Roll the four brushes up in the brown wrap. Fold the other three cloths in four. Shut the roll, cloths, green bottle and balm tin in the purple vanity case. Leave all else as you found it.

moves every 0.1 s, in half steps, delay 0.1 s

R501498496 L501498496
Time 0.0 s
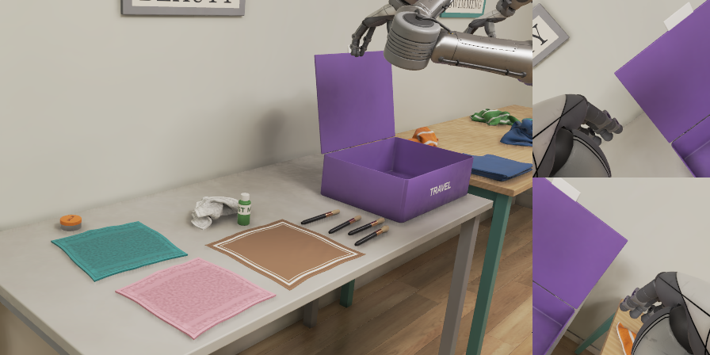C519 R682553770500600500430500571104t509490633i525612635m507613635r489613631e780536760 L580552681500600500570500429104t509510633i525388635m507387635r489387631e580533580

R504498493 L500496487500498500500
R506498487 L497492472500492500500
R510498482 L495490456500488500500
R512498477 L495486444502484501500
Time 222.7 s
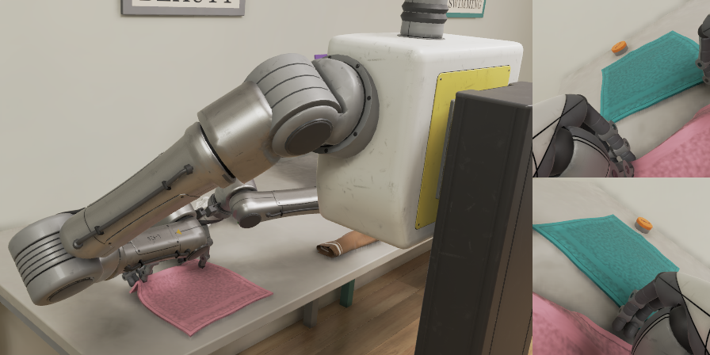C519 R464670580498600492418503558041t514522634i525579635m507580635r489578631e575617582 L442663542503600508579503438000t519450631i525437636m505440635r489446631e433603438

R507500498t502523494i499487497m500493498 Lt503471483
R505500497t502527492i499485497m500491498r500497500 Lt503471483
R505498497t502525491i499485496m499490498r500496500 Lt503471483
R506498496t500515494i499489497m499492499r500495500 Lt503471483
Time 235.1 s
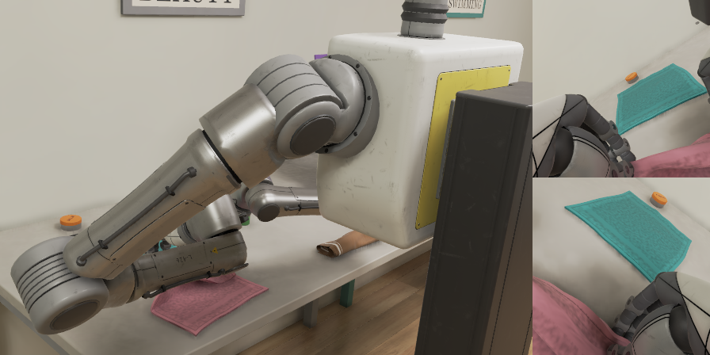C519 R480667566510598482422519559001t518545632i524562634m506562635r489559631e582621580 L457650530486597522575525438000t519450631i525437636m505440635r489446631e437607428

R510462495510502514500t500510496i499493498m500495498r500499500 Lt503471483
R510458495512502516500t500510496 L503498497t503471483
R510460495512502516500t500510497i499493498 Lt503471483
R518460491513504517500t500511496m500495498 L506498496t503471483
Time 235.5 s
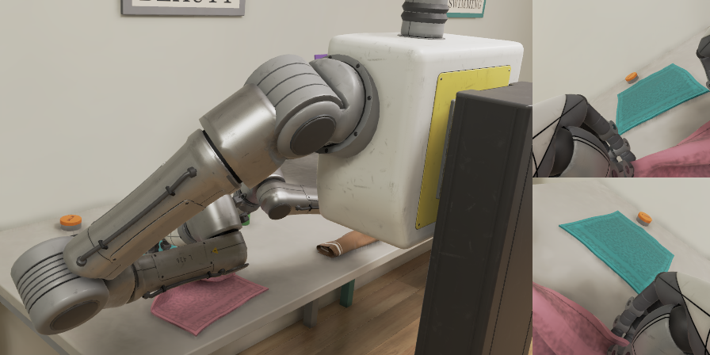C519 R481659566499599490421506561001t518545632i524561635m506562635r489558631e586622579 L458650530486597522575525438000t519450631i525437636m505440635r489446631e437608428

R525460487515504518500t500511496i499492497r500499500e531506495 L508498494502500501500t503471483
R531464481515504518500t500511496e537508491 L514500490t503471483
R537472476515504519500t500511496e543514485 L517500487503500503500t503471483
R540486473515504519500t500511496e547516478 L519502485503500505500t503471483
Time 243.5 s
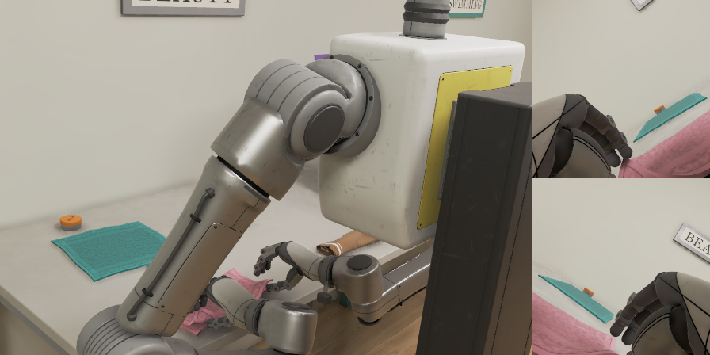C519 R510663548444574538442433546025t515530634i525571635m506571635r489572631e628628558 L480664510450574545559567455025t515470634i525429635m506428635r489428631e461625416

R504486495489502488500 L506486494492500487500
R497480501488502486500i500501500m500501500r500501500e497500501 L498478499488502484500t500502500i500498500m500499500r500499500e484490497
R497472503485502481500t500499500e492500506 L492472504485502481500t500501500e475484500
R497466503482502479500t500499500i500501500m500501500r500501500e487502506 L490466505484502478500t500501500m500499500r500498500e473482500
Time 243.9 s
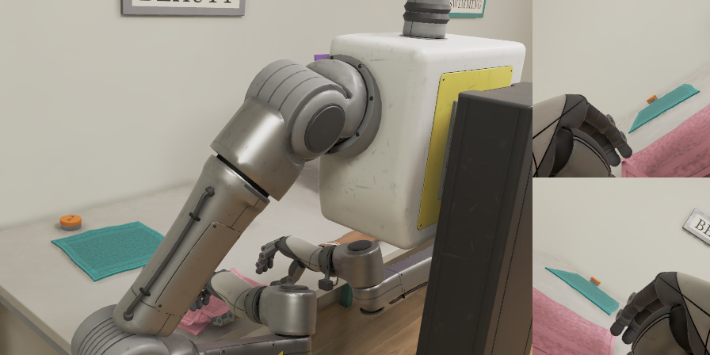C519 R510659548455585529434447554027t515529634i525572635m506573635r489573631e628628558 L480660510461585537567553448028t515471634i525427635m506427635r489427631e458623415

R495464503482502479500t500499500i500501500m500501500r500501500 L492462506484504478500t500501500r500499500
R497466503483500480500t500499500i500501500m500501500r500501500 L492462504484504478500m500499500r500499500
R497470501487500483500t500499500 L492466504487504483500
R497476501490502486500 L494474504490502486500
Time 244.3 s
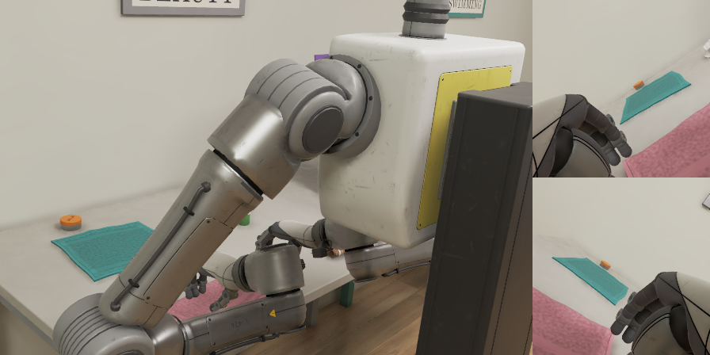C519 R510654548466592520429461559029t515528634i525573635m506574635r489574631e624628559 L479654511474592529571538441029t515472634i525427635m506426635r489426631e453620415

R500488500494502492500 L497486501
hold
R503498499
hold
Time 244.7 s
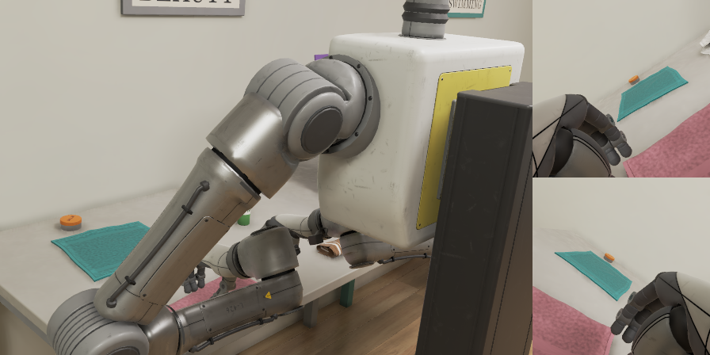C519 R510652548470594517428466560030t515528634i525573635m506574635r489574631e622629559 L479652511477594527573534440029t515472634i525427635m506426635r489426631e452619415

B501500500
B510500500
B524500500
B538500500
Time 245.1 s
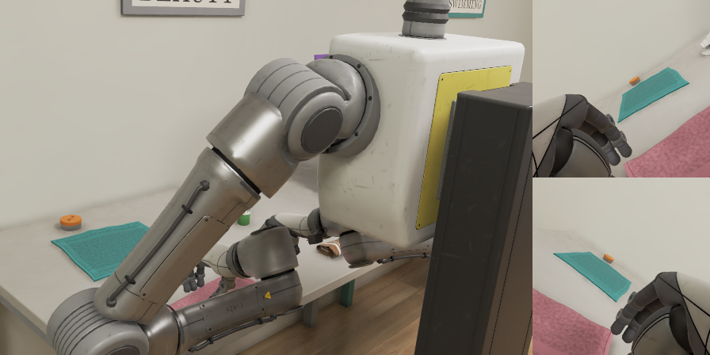C519 R508652550469594518428465560030t515528634i525573635m506574635r489574631e619629563 L477652513477593527572535441029t515472634i525427635m506426635r489426631e449619419

B546500499
B549500499
B543500499
B532500500
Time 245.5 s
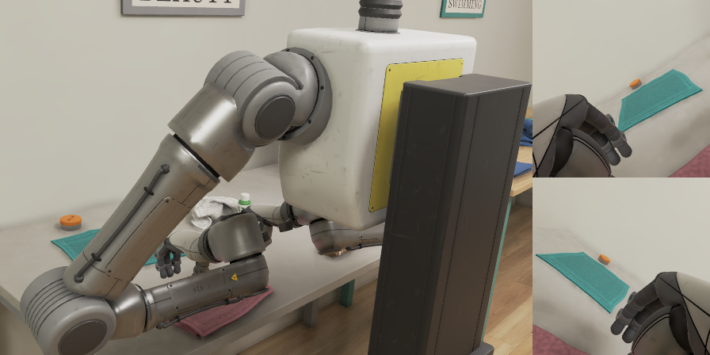C519 R491653567470594517428466561030t515528634i525573635m506574635r489574631e606629576 L460653530478594526573534440029t515472634i525427635m506426635r489426631e436619433

B516500500
hold
hold
hold
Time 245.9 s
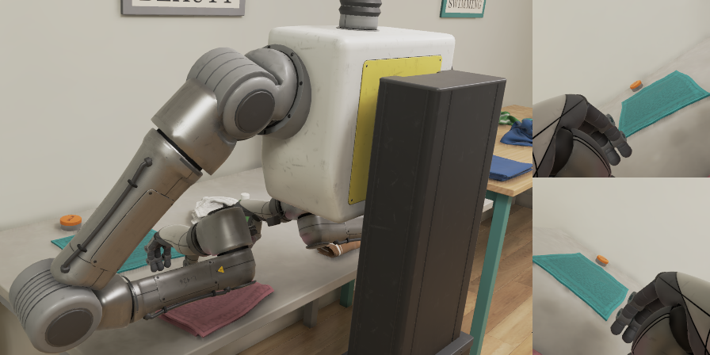C519 R491652567470594518428465560030t515528634i525573635m506574635r489574631e603629579 L460652530477594527572535440029t515472634i525427635m506426635r489426631e433619435

hold
hold
hold
hold
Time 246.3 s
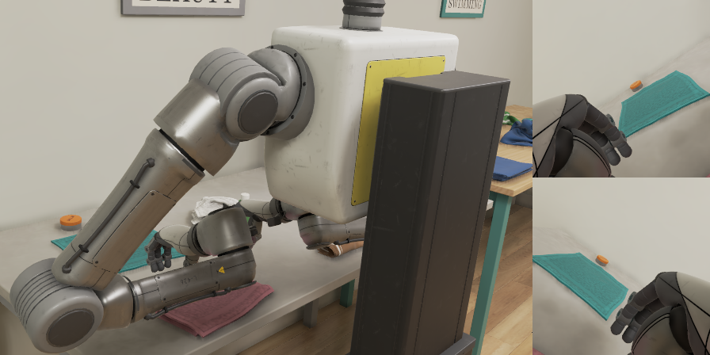C519 R490653568470594517428466561030t515528634i525573635m506574635r489574631e603629579 L459653531477594527572534440029t515472634i525427635m506426635r489426631e433619435

hold
hold
hold
R488498511499500497500t500499500i500501500m500501500r500501500 L486498512499500497500t500501500i500499500
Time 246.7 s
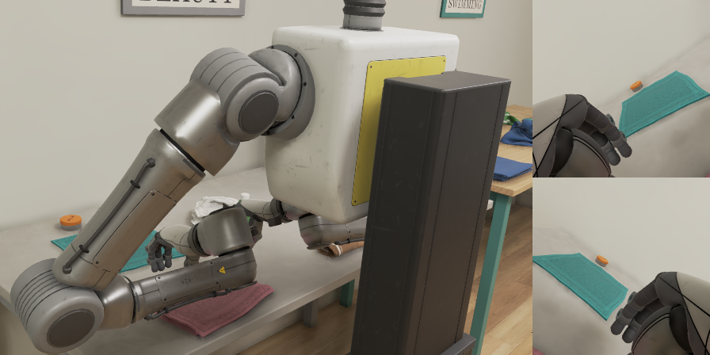C519 R490652568470594517428466561030t515528634i525573635m506574635r489574631e603629579 L460652531477594527572535440029t515472634i525427635m506426635r489426631e433619435

R474498523497502497500 L470498526497502497500m500499500r500499500
R462498532495502496500 L459498537496502494500t500501500e467480523
R457498536494502494500t500499500i500501500m500501500r500501500 L452498543496504492500t500502500i500498500m500498500r500498500e462474527
R450498543494504494500t500499500 L446496550494504492500m500499500e460470531
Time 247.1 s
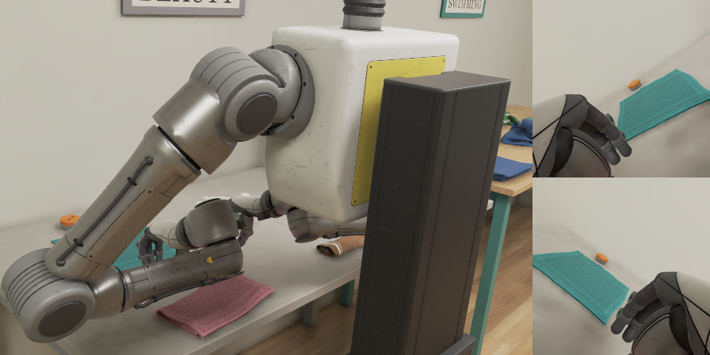C519 R483653574473595514428470563032t515527634i525575635m506575635r489575632e595629583 L452653538482595524573530438032t515473634i525426635m506425635r489425631e427616440

R445496545494504494500t500498500i500502500m500502500r500502500 L440496554494504492500m500499500e460468533
R442496550492504493500r500501500 L437496557494504492500m500499500r500499500e459464537
R437496553492504493500t500498500r500501500 L434496561494504492500t500501500i500499500r500499500e460464540
R433496556492504491500i500501500m500501500r500501500 L428496565494504492500m500499500e463464543
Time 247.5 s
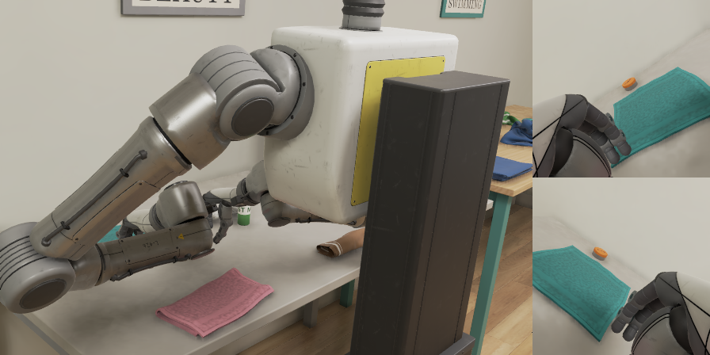C519 R471653585479597509428478566035t514525634i525576635m506577635r489577632e582628589 L439653550488597520572522435034t514474634i525424635m507424635r489423631e418608447

R433496558492504491500i500501500m500501500 L426496566492504491500t500502500i500498500m500498500r500499500e464462545
R432496560492504493500t500499500r500501500 L426496566492504491500r500499500e467462548
R432496560492504493500t500499500i500501500m500501500r500501500 L426496566494504492500r500498500e469462549
R433496558494504494500t500499500 L428496567494504492500t500501500r500499500e473464550
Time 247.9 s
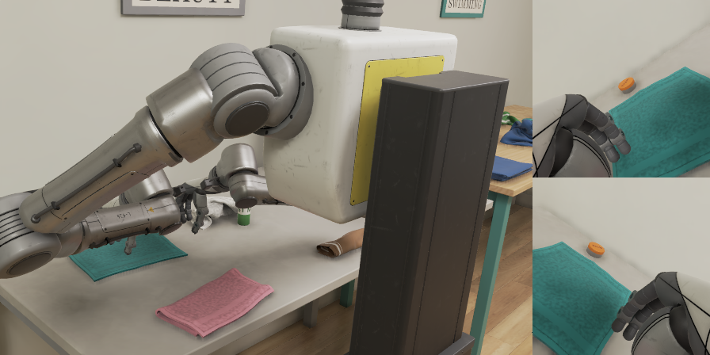C519 R456653597486599503429487569037t514524634i525577635m506578635r489578632e567624596 L423653565496599514572513432038t514476634i525422635m507422635r489422631e411601457

R435496557494506494500t500499500i500501500m500501500r500501500 L428496565494502492500r500499500e478466554
R438498555494506494500 L432496562496502494500e482468555
R438496554495504496500 L435498559496502494500
R443496551495502496500 L440498556496502494500
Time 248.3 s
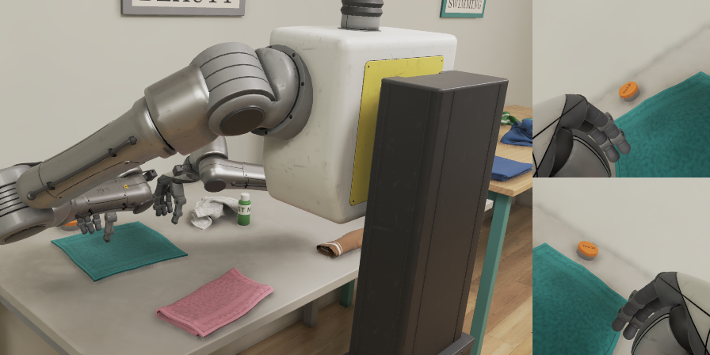C519 R442653609491600498431495572039t514523634i525578635m506578635r489579632e553618600 L408653578502600509571506430038t514477634i525422635m507422635r489421631e407594468

R447498548495504496500e441466512 L445498554496502494500
R449504547497504497500 L448504550497502497500
R449510547497504497500 L447510548496502499500
R448518548497504497500 L447518548496502499500
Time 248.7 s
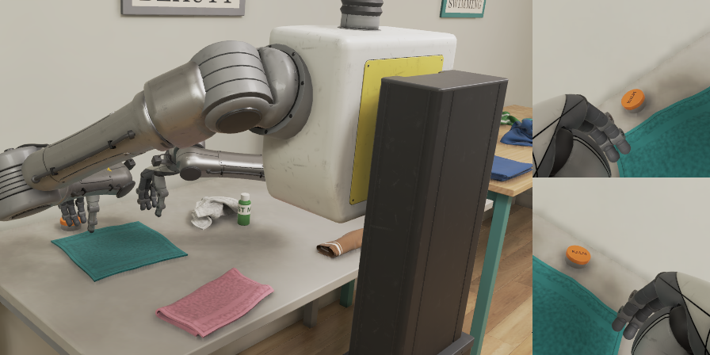C519 R429654621495600494433501574039t514523634i525578635m506578635r489579632e540611602 L395654591506600505570500428038t514477634i525422635m507422635r489421631e407590479

R449522547 L447522548497502497500e512488567
R454526544498502499500 L452528545497502497500e518490569
R460526540498502499500 L457526541e523496566
R469520532498504499500 L467522531497500501500
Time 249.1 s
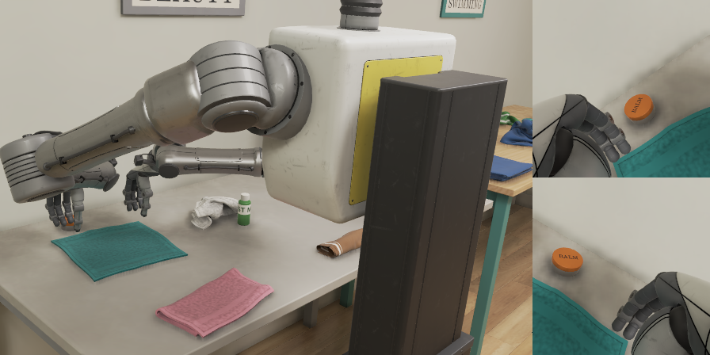C519 R420659629496600492434504575039t514523634i525578635m506578635r489579632e528605600 L386659600509600503569496428038t514477634i525422635m507422635r489421631e410587492

R478516522 L477516520
R488508511 L491508510
R499502502502500501500 L499502502
L503498499
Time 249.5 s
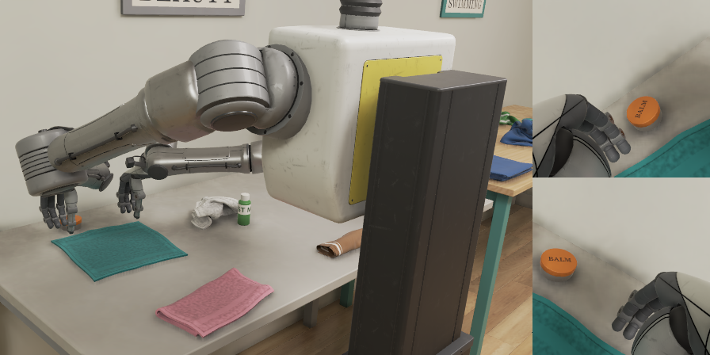C519 R417662632496600491435504576039t514523634i525578635m506578635r489579632e523603598 L382662603508600502569496428038t514477634i525422635m507422635r489421631e413587498

hold
hold
hold
R502504501 L502504501
R500512500 L500512500
